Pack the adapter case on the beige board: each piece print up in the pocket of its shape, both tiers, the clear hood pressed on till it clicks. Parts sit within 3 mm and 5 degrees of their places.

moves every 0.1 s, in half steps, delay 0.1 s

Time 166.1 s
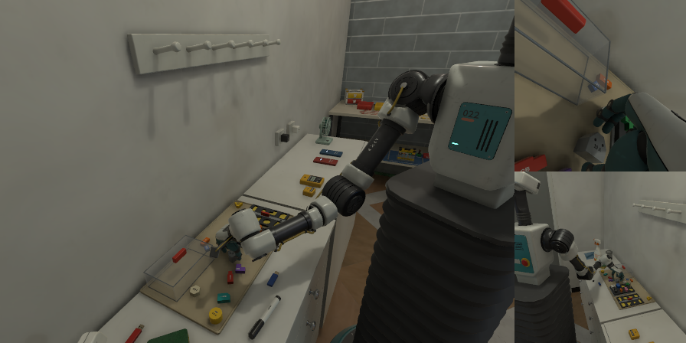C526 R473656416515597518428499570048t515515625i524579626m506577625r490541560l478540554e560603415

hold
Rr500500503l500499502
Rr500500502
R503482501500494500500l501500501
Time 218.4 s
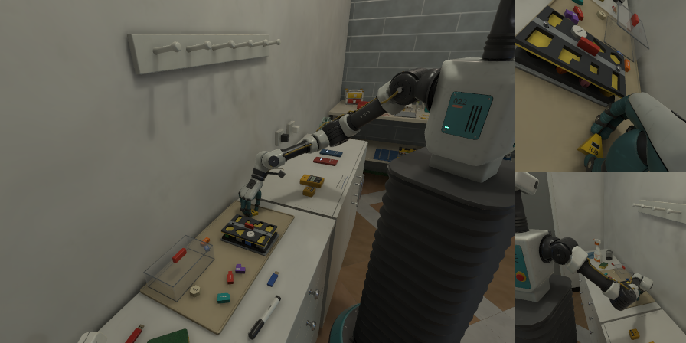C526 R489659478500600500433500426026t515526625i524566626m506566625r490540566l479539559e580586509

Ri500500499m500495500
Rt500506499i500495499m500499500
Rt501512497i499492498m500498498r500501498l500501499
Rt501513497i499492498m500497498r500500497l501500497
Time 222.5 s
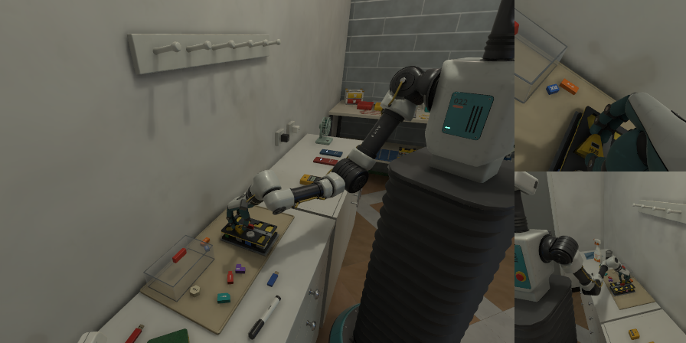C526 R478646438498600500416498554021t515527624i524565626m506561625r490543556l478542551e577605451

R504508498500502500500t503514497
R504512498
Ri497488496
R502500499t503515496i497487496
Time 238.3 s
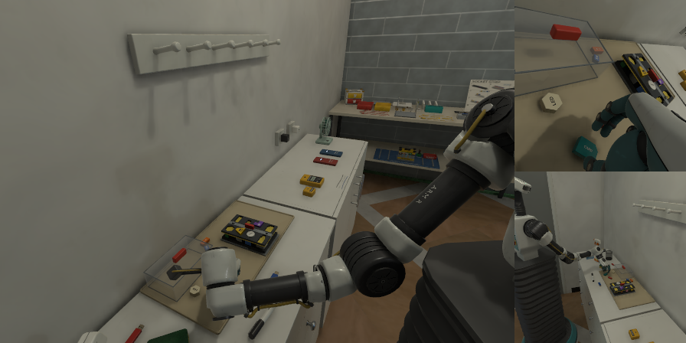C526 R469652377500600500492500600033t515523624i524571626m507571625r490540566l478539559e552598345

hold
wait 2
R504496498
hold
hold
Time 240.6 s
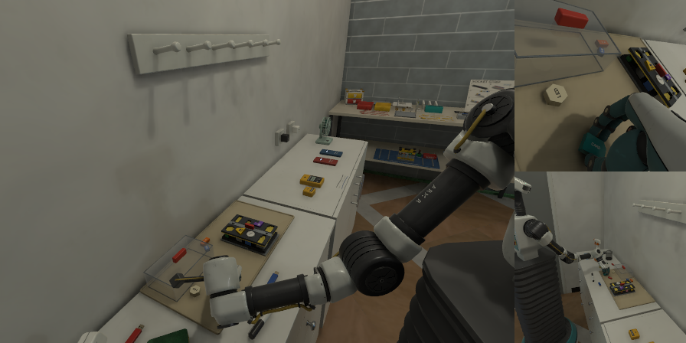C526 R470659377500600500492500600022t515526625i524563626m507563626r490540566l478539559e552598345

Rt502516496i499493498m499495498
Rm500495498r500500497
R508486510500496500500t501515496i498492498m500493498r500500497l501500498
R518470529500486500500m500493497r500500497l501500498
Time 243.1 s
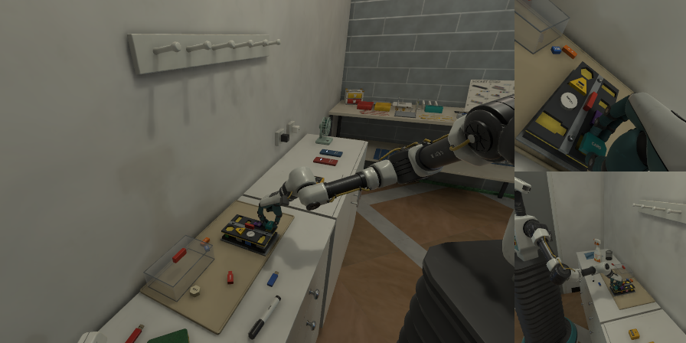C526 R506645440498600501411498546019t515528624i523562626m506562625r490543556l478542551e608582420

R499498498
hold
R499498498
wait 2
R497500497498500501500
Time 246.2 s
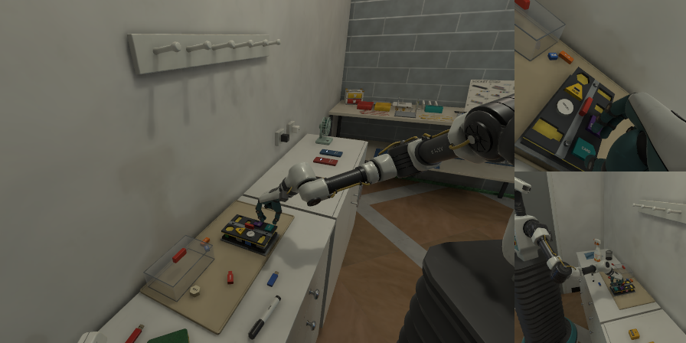C526 R505642440497600500412497547029t515525624i523568626m507568625r490540563l479539558e608578423

Rr500500502 B496479517
B495473522
B495469526
B494464530
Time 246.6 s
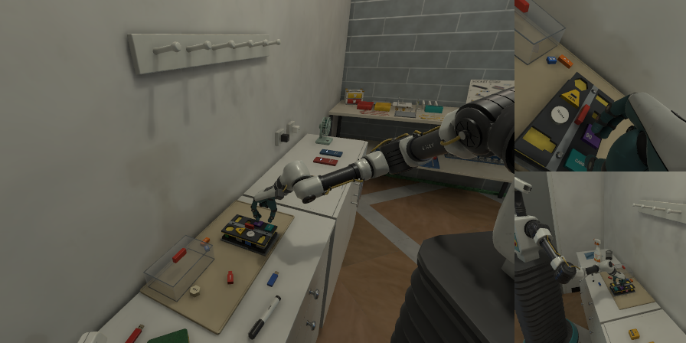C526 R500642444497600500410497543028t515525624i523568626m507568625r490540566l479539560e603578431

B494461532
B494460532
B494461532
B494462532
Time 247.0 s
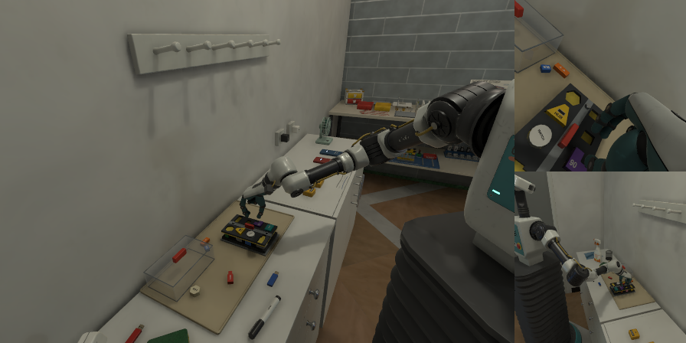C526 R489642450497600499406497534028t515525624i523568626m507568625r490540566l479539560e594578447

B494465529
B494469526
B495474522
B497480517
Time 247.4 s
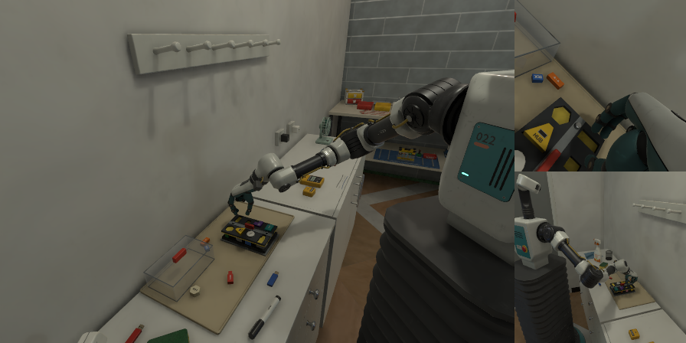C526 R479642455497600499403497526028t515525624i523568626m507568625r490540566l479539560e583578461

B498486511
B499493505
hold
hold
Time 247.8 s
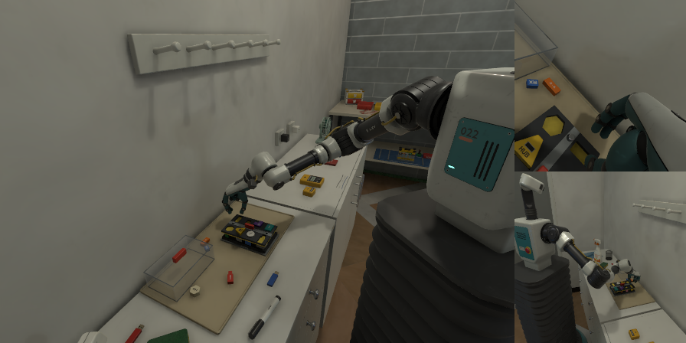C526 R474642456497600499402497522028t515525624i523568626m507568625r490540566l479539560e578578467

hold
hold
hold
R479488476500504500500t500501500m500499500
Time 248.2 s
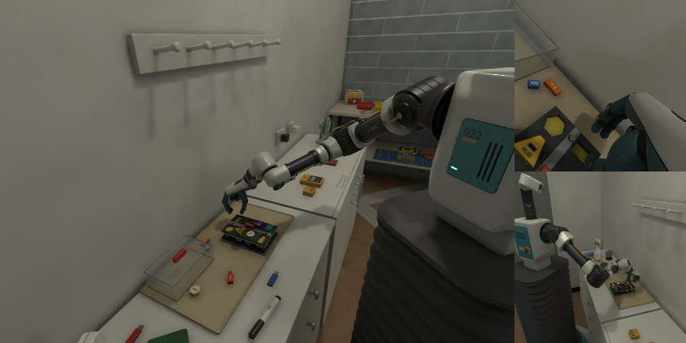C526 R475642456497600499403497522028t515525624i523568626m507568625r490540566l479539560e578578467

R460478445500508500500
R443480419502510499500
R434490408501512497500
R428494402501514497500
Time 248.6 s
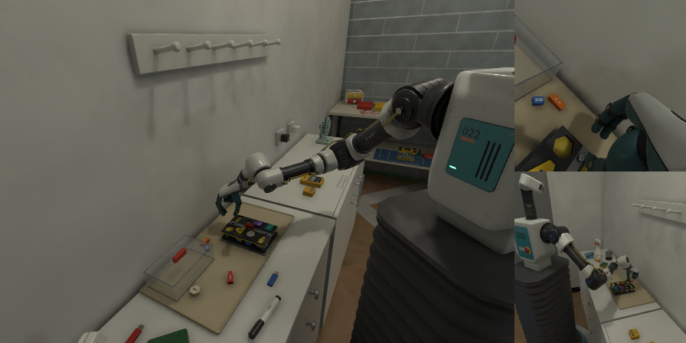C526 R468639447497600499404497527027t515526624i523568626m507568625r490540566l479539560e573591455

R429494404501514497500
R430494408502512499500
R433494409500512500500
R433494409500514500500
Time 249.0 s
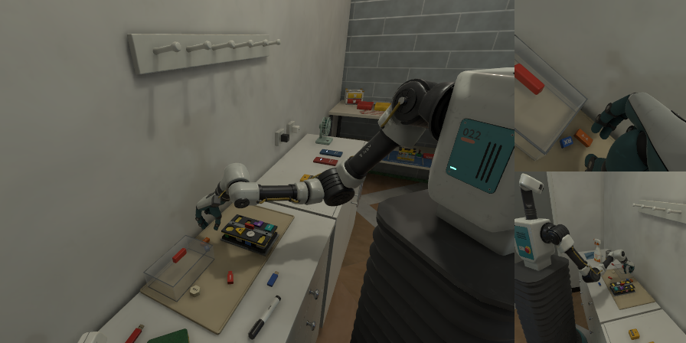C526 R452639428499600500407499536027t515526624i523568626m507568625r490540566l479539560e556603424

R433494409502514499500
R436494412502512499500
R444494421500510500500
R470494454
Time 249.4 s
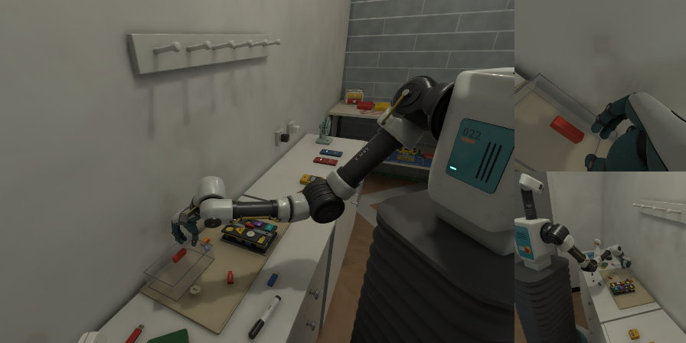C526 R438638409500600500410500544027t515526624i523568626m507568625r490540566l479539560e540598401

R491494484
R503496501
hold
hold
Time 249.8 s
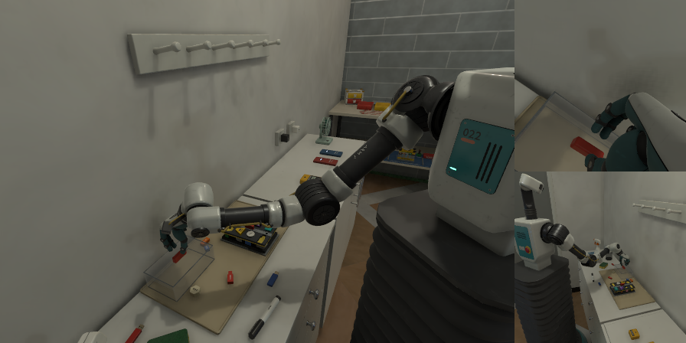C526 R433638403500600500411500547027t515526624i523568626m507568625r490540566l479539560e536594395

hold
R503512497500502500500
R505526496
R506530498
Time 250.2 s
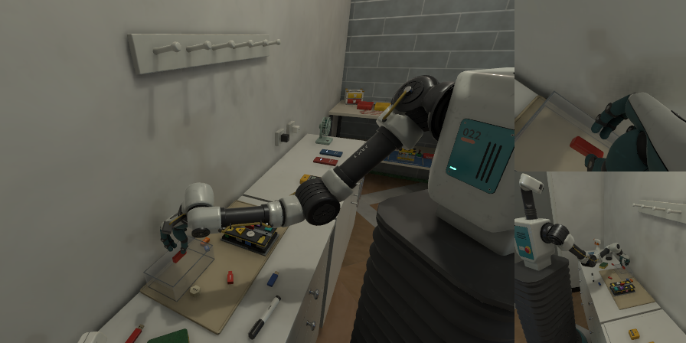C526 R433639403500600500412500547027t515526624i523568626m507568625r490540566l479539560e536594395

R504522500
R504510498501500502500
hold
hold
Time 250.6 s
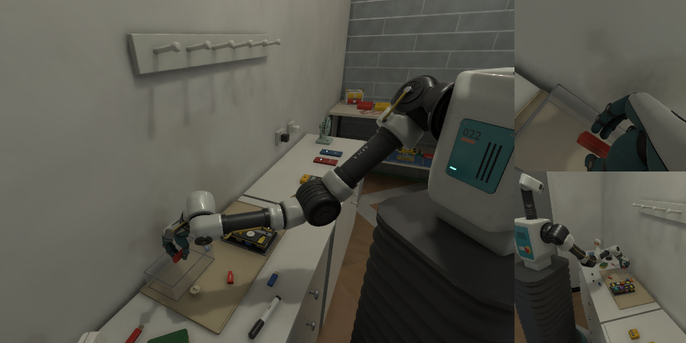C526 R434644403500600500412500547027t515526624i523567626m507568625r490540566l479539560e536595395

hold
Rt500504500i500494500m500495500
hold
Rt500505500i500493499m500495500
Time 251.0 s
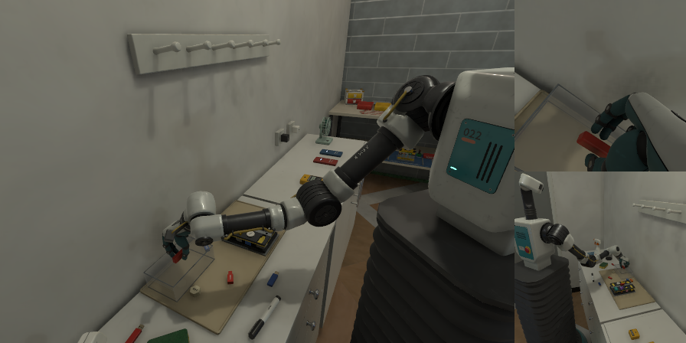C526 R434644403499600500412499547023t515528624i524566626m507565625r490540566l479539560e537595395

Rt500504500i500492499m500495500
Rt500499500i500493499m500495500
Ri500495500m500495500
Ri500499500m500495500
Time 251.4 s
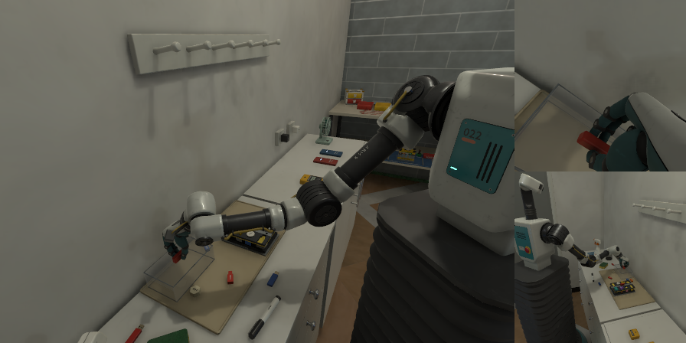C526 R434644403499600500412499547013t515531624i524558625m507559626r490540566l479539560e537595395

Rt500501500m500499500
Rt501507499i499498499m499498499r500500499l500500499
Rt501512497i499495498m499496497r500500497l500500497
R504494498t502514496i499494498m499493497l501500497
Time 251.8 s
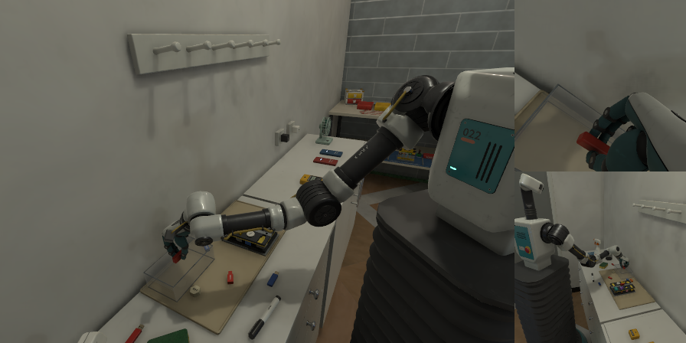C526 R434644403499600500412499547011t515531624i523557625m506557626r490540565l479539559e537595395

R504464498t501512496m500493496r500500497
R502428499t501512497i499492498m500492497r500500497l501501497
R502406499m500493497
R502408499t501513496r500500497l500500498
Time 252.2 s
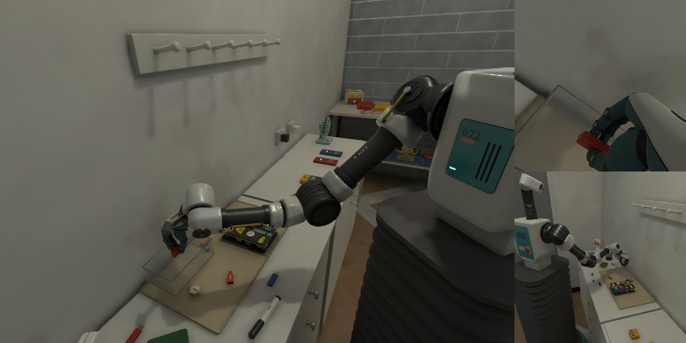C526 R434635403500600500412500547010t515532624i524556625m506556625r490540561l479540555e537595395

R502440499i499494497r500500497l500500498
R502474499
hold
Ri498494498r499501499l500501499
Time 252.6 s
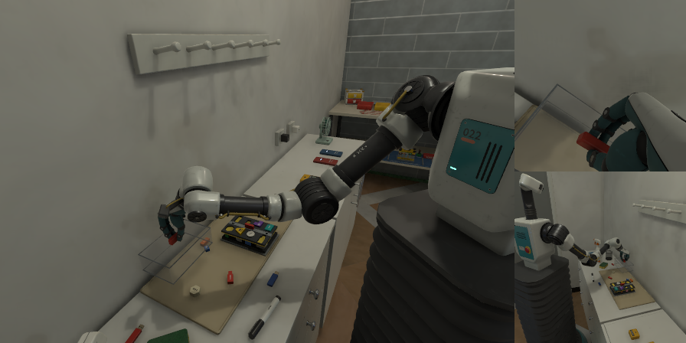C526 R434626403500600500412500547009t515532624i524556625m507556625r491540558l479540553e535594395

hold
hold
Rr500501499l500501499
R506494498
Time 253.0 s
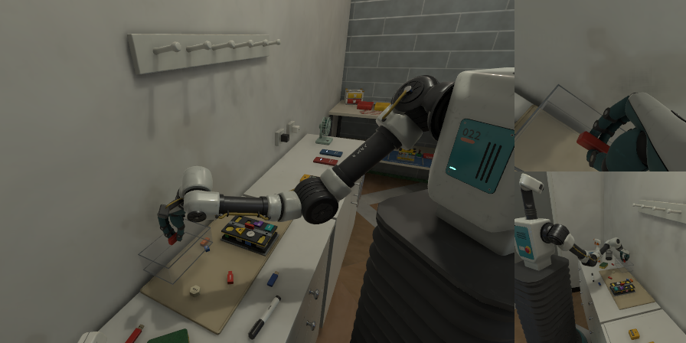C526 R434626403500600500412500547009t515532624i523556625m507556625r490541557l479541552e535594395

hold
R504494498r500502499
hold
hold
B499499500
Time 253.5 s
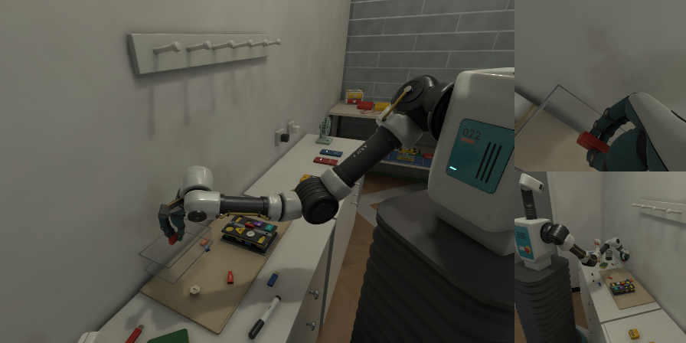C526 R434626403500600500412500547009t515532624i523556625m507556625r490543556l478542551e535594395

B494494500
B487488500
B481482499
B476477499
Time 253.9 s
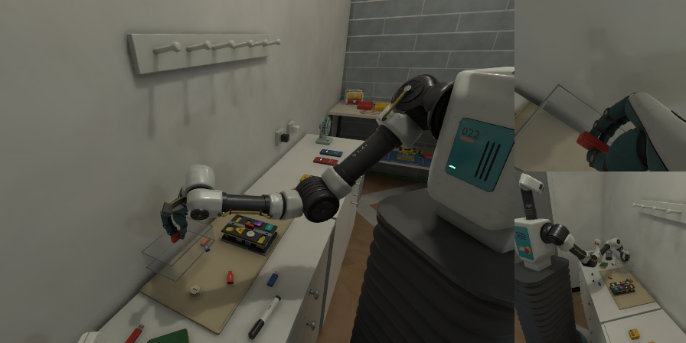C526 R436626406500600500412500547009t515532624i523556625m507556625r490543556l478542551e537594399

B473473499
B470471499
B469470499
B469470499
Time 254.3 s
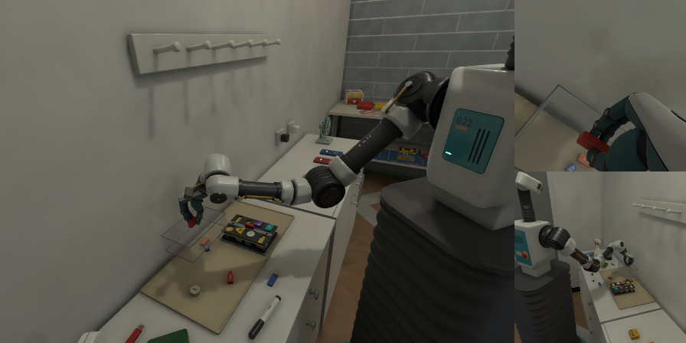C526 R445626423500600500412500548009t515532624i523556625m507556625r490543556l478542551e545594414

B471473499
B474476499
B478479499
B484485499
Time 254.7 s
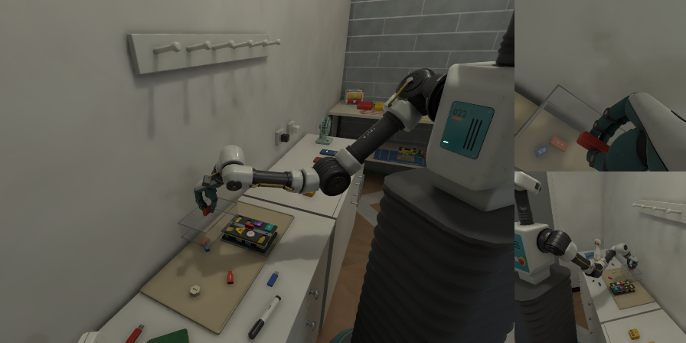C526 R454626438500600500412500548009t515532624i523556625m507556625r490543556l478542551e554594429

B490490499
hold
hold
R500496496500498500500 B500500500
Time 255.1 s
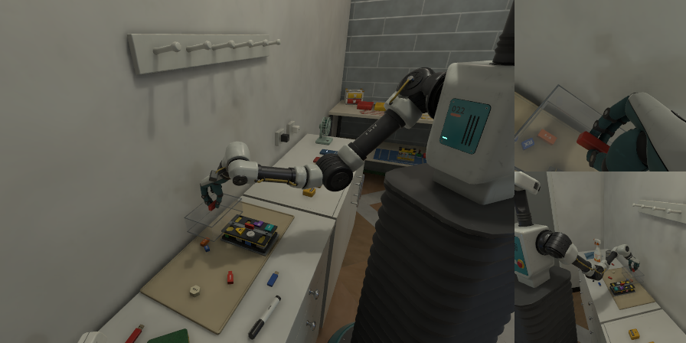C526 R456625443499600500412500548009t515532624i523556625m507556625r490543556l478542551e557594435

R511488506500490500500
R525480520500478500500t500513496i499493497m499494497
R535484527500470500500
R538492524500464500500
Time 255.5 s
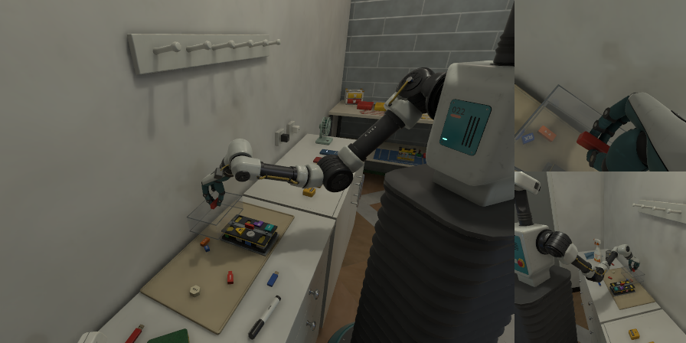C526 R459624445500600500408500538009t515532624i523556625m506557625r490543556l478542551e559596438

R536498520500462500500
R535498518500462500500
R534498521500462500500
R533498523500464500500
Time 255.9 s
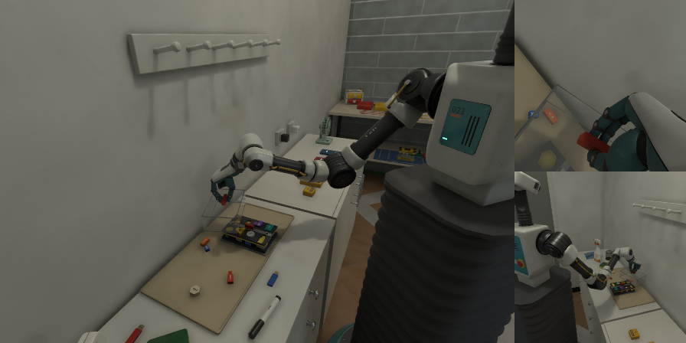C526 R466624450499600500401499512009t514532624i524556625m506557625r490543556l478542551e566600450

R533498528498462501500
R533498528498462501500
R530498527500462500500
R528498525499464498500
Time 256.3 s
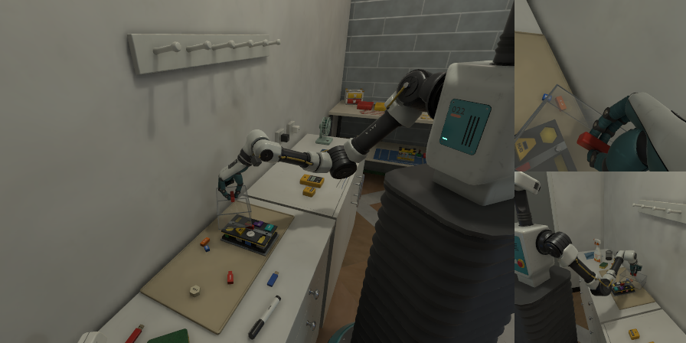C526 R472625456499600500401499485009t514532624i524556625m506557625r490543556l478542551e573599466

R527498528499462498500
R525498529500462500500
R525498529500462500500
R525498529498464501500
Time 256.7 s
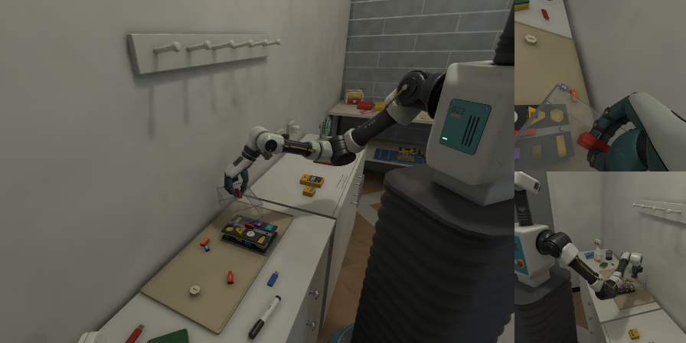C526 R477625462500600500409500459009t514532624i524556625m506557625r490543556l478542551e577594480

R521498530498464501500
R521498530500462500500
R519498531499462498500
R517498532499462498500
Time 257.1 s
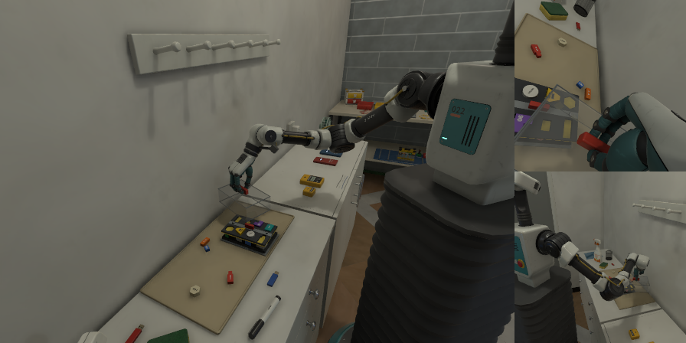C526 R482626468499600500423499436009t514532624i524556625m506557625r490543556l478542551e579586491

R515498533500462500500
R515502533500464500500
R515520531500466500500
R513544527500470500500
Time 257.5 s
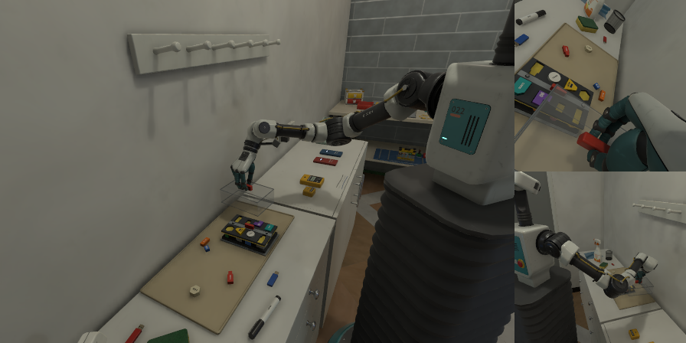C526 R485627476500600499443500418009t514532624i524556625m506557625r490543556l478542551e576580495

R508568514500482500500
R505576502
R503550497500498500500
hold
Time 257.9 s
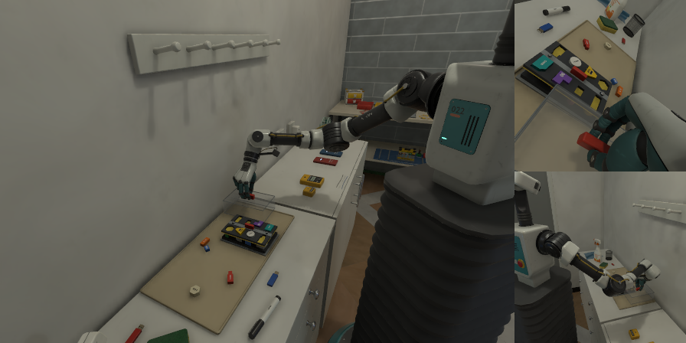C526 R486641478500600499452499412009t514532624i524556625m506557625r490543556l478542551e573584489

hold
hold
hold
R501498497503504501500
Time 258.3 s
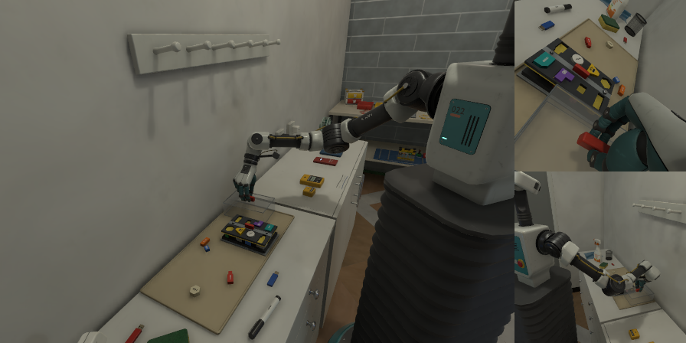C526 R486642478500600499453499412009t514532624i524556625m506557625r490543556l478542551e573584488

R500502496503508501500
R500506496502506499500
R501506497
hold
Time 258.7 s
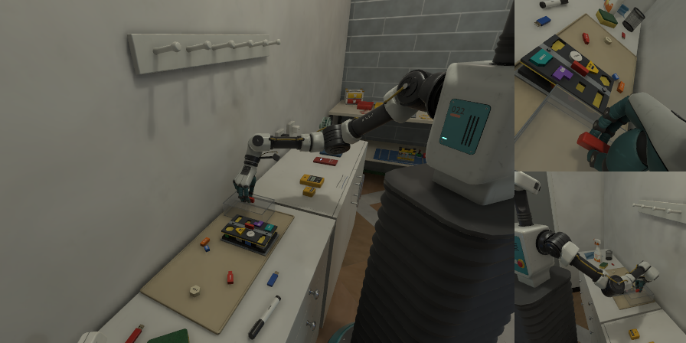C526 R486644478500600500450500414009t514532624i524556625m506557625r490543556l478542551e573585488

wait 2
R502498499t501507498i499497499m500497499
Rt500499500i500499500m500499500
Rt500498500i500502500m500502500
Rt500496500i500504500m500504500
Rt500490500i501513500m500514500r500499502l500499501
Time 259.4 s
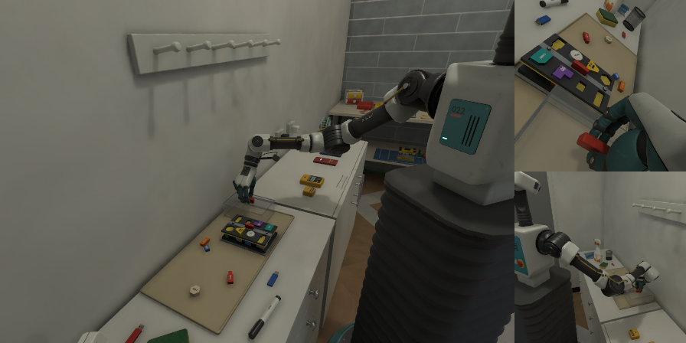C526 R485644478500600500450500414013t514530624i524557625m506558625r490543556l478542551e573586487

Rt501485500i500515500m500516500r500497503l500498504
R503496497t501485500m500515500r500498506l500499503
Rt501490500m500510500r500499504l501499505
Rt500501500
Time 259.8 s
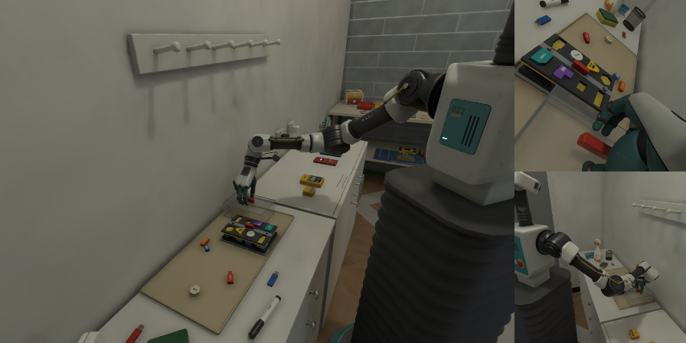C526 R486644478500600500450500414043t515515624i524572625m506575625r490540561l478540555e573586487

Rt500505500r500500502l501499504
Rt500506500m501501500r500500502l500500502
Rm501499500r500500502l500500502
R499482492500504500500m500497500r500500502
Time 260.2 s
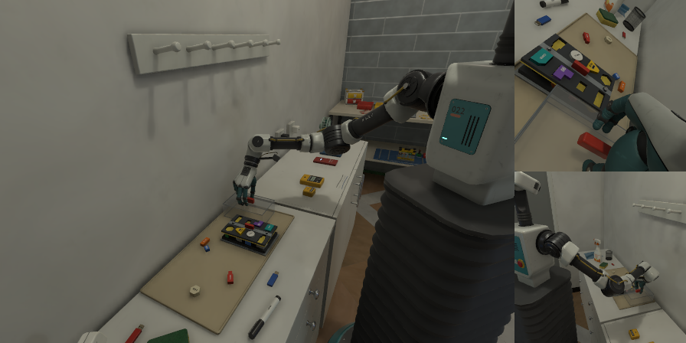C526 R486644478500600500450500414042t515519624i523573625m506578625r490540564l479539559e573586487

R495456478500510500500m500496500r500500502
R487452453500520500500
R479474422500532500500
R473498403500540500500
